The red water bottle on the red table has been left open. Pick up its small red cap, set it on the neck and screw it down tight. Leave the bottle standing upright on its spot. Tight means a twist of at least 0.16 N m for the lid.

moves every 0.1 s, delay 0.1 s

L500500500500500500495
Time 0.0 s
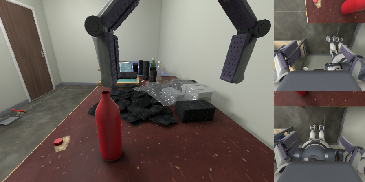C521 R510510282500600500600500499120e566482260 L420510298500600500600500500120e466484261

R499504503502498501500 L499504505500499500500
R497509508506496503500 L498509513500496500484
R494517515511492505500e514508507 L497518525500493500500
R492523520515489507500e520514513 L496525534500490500471
R490530525519486509500e525522520 L495533541500488500500
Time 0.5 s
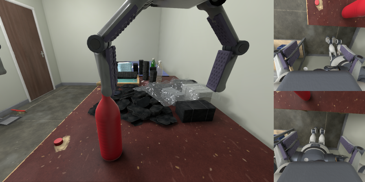C521 R508514286495599510600504507120e569483261 L419514305500600500600500506120e464486264

R489534528521484510500e529527522 L494539545501486500460
R488537530523483511500e531531521 L494545546501485500460
R488537531524483512500e532532516 L494548545501484500460
R488536530524483512500e532532512 L494550543501484500460
R488536529524482512500e530534510 L494551540501484501471
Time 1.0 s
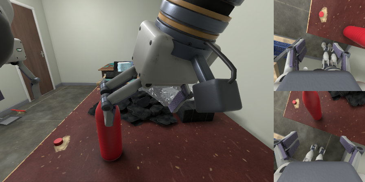C521 R502532300472587541592512537120e582496270 L416535326500600499595500530071e459496277

R487535529523482511500e528536510 L495552537501485501500
R487536530523482511500e525541511 L496556535501485500500
R486534531522484511500e519543512 L496557532502485500500
R484534530521485510500e515547514 L496559528502486500500
R484531527518487509500 L497556522501489500500
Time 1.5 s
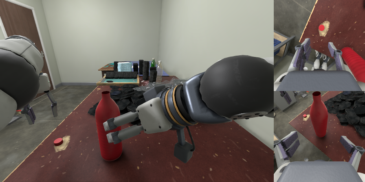C521 R495549315444560557575507565120e594514276 L414562344500600499584500554056e452512288

R486526525514489507500 L497550516501491500500
R488520521510493505500 L498540510501493501500
R491515516506496503500 L499531506
R494510511504498502500 L500520504501498500500
R497505507 L500511502
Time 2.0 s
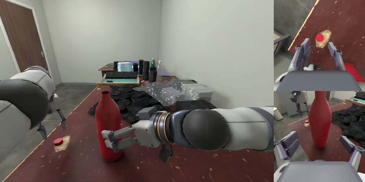C521 R489560325431543558564500576120e596531281 L413583350500600499577501564056e450524293

R498503504 L500505501
hold
hold
hold
R499500501 L500501500
R492505507500501500500 L499507500
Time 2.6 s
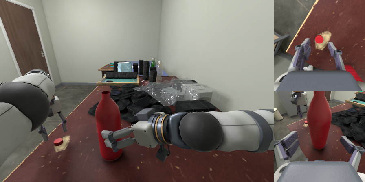C521 R488561327431542558564500577120e595533282 L413585350500600500577500564056e449525293

R483510514 L499513501
R476515520 L499518502500501500500
R474516522 L499520502
R476516520 L500519500e502513503
R479513518500500500482 L500516500500500500494
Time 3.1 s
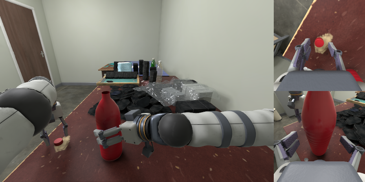C521 R479566335431542559565500576120e586536288 L413592351500600500577500563056e449528294

R485509513 L500511500
R490506509 L500508500
hold
hold
hold
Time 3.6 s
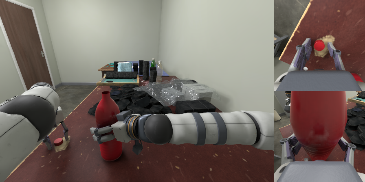C521 R473570340431542559565500576102e578539291 L413597351500600500577500563050e450531295

R500500500500500500467 L500500500500500501460
L500500500500500500460
L500500500500500500461
hold
hold
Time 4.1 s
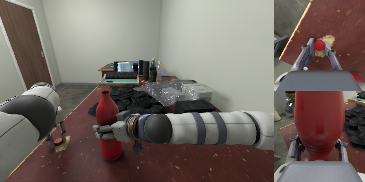C521 R473570340431542559565500576073e578539291 L413597351500600500577500563031e450531295

hold
hold
R499500499501500499500 L500491500500496500500
R498500498502500498500 L501479499500491500500
R496500496504500496500 L504465499500486499500
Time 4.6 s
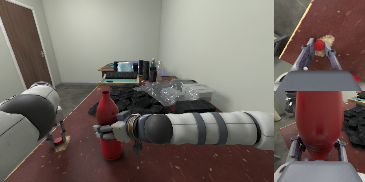C521 R473570339431542559565499576071e579539291 L413595351500600500575500566031e450531295

R496499495505500496500 L506455498499482499500
R497500496504500497500 L509447497499479498500
R498500498502500498500 L511442495499476498500
R499500499501500498500 L516440494500475498500e503476492
R499500499501500499500 L518441493500475498500
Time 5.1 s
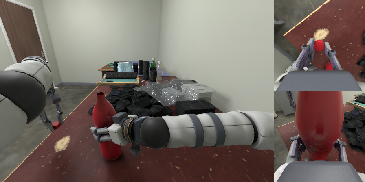C521 R471569338433542561565492576071e576538292 L417571349502600500549499587031e450520292

L523442492500475498500
L526444491500475497500
L531447489500475497500e505469483
L534449487500475498500e507468480
L539453486500475498500e512471478
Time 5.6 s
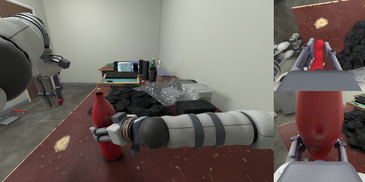C521 R471569337433542562565492576071e576538292 L429543344505600502507497600031e453507286

L543458485501475498500e519476479
L547465483501477498500e525478476
L550472481501479498500e527480474
L549482482500483499500e526484474
L543490484500487499500e521486476
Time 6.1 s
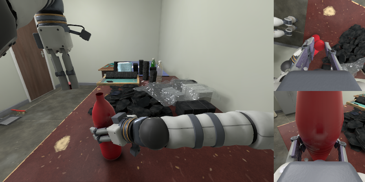C521 R471569338433542562565492576071e576538292 L451525336506600506468496595031e463494274

L534496488500492499500e513487479
L524499491500495499500e506489484
L515500494e502493490
L508500497e500495495
hold
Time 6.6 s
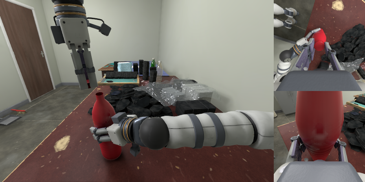C521 R471569337433542562565492576071e576538292 L465523331505600507458496591031e470489264

hold
hold
hold
L500500500
hold
